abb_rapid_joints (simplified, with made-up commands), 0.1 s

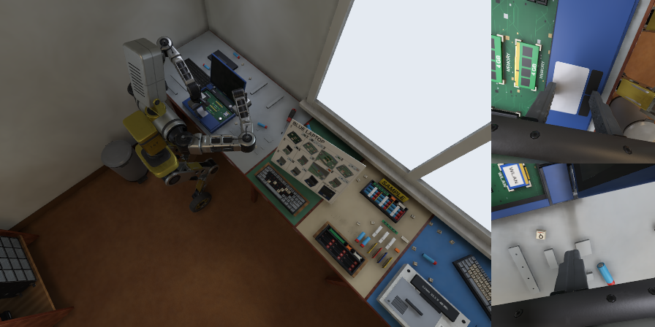R joints 87 43 -86 105 82 -89 -29, 463 -170 80, 13 0 -99, 99 1 13, 0. L joints 105 25 -111 128 92 -70 11, 291 60 44, 0 0 -100, -100 -1 0, 50. Torso joints 292. Base. Camera -80 -847 1268, 26 32 -91, 75 -66 -2
T_ROB_R: MoveAbsJ [86.9,43.5,-85.8,104.9,81.5,-88.8,-29.4], v10, fine, tool0;
T_ROB_R: g_MoveTo 0.0;
T_ROB_L: MoveAbsJ [104.8,24.8,-111.2,128.0,91.9,-70.3,11.1], v10, fine, tool0;
T_ROB_L: g_MoveTo 49.8;
Set_torso [292.0];
Set_base [0.0,0.0,0.0];

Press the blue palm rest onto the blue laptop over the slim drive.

T_ROB_L: MoveAbsJ [104.7,24.8,-111.2,127.9,91.9,-70.3,11.0], v10, fine, tool0;
